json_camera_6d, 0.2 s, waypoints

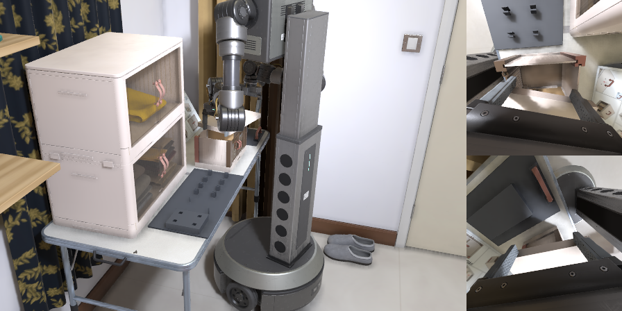R 67 -227 2337, -13 95 28, 83 25 -50, 110. L -79 -113 2113, -6 89 44, -83 -29 48, 107. Base. Camera 1006, 2 -90 -44
{"right": {"position": [0.067, -0.227, 2.337], "rotation": [0.544, -0.166, 0.822, 0.829, 0.253, -0.498], "gripper": 0.110}, "left": {"position": [-0.079, -0.113, 2.113], "rotation": [-0.558, 0.340, -0.757, -0.828, -0.290, 0.480], "gripper": 0.107}, "base": [0.000, 0.000, 0.000]}

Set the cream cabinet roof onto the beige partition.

{"right": {"position": [0.062, -0.225, 2.329], "rotation": [0.546, -0.135, 0.827, 0.825, 0.257, -0.503], "gripper": 0.110}, "left": {"position": [-0.074, -0.117, 2.118], "rotation": [-0.568, 0.354, -0.743, -0.822, -0.298, 0.486], "gripper": 0.107}, "base": [0.000, 0.000, 0.012]}
